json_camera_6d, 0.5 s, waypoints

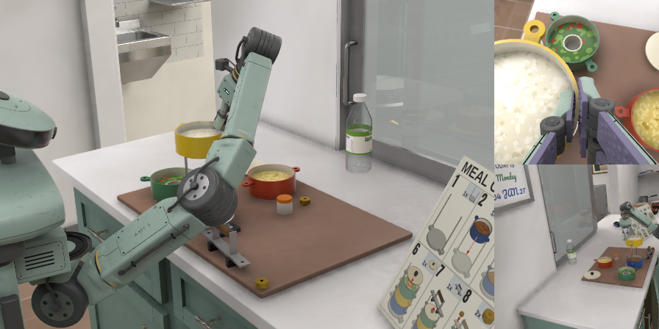R -62 -100 1782, -38 63 68, 70 -29 66, 2. Base. Camera 1819, -3 -93 -36
{"arm": {"position": [-0.062, -0.100, 1.782], "rotation": [-0.607, -0.724, 0.326, 0.697, -0.289, 0.656], "gripper": 0.002}, "base": [0.000, 0.000, 0.000]}

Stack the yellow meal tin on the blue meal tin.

{"arm": {"position": [-0.061, -0.042, 1.805], "rotation": [-0.605, -0.725, 0.329, 0.691, -0.273, 0.669], "gripper": 0.000}, "base": [0.000, 0.000, 0.000]}
